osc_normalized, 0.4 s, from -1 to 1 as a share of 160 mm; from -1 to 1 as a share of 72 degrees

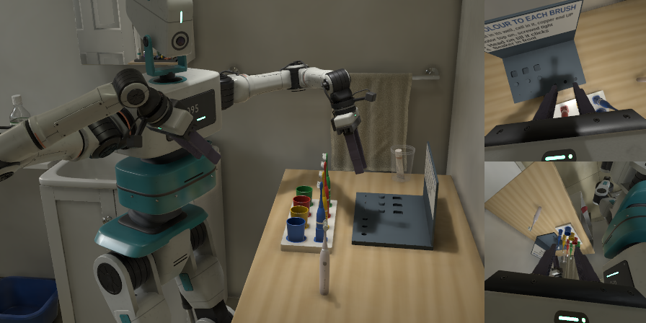R 322 -164 375, 12 68 -73, -99 17 -1, 46. L 467 356 199, 30 1 -95, 26 -96 7, 40. Base. Camera 1112 -1115 816, -55 76 -35, 82 58 -4

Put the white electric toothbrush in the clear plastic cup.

[0.000, 0.000, 0.000, 0.000, 0.000, 0.000, 0.28, 0.062, -0.649, 0.075, -0.002, -0.044, -0.202, 0.37, 0.000, 0.000, 0.000]
